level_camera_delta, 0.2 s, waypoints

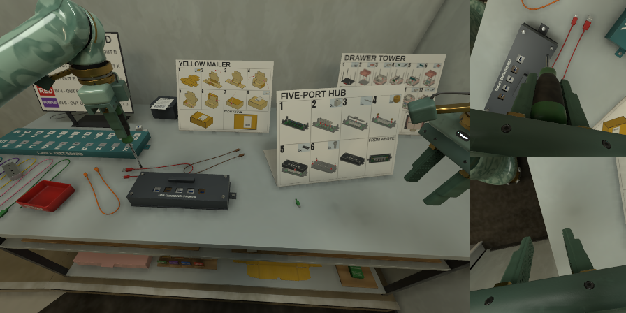R 327 245 190, 0 100 0, 6 0 100, 39. L -284 252 377, -1 100 0, -25 -1 97, 29. Base. Camera 475, 0 68 74, 100 0 0

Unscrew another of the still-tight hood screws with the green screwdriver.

R500500500 L488516501500531500490 B500500500
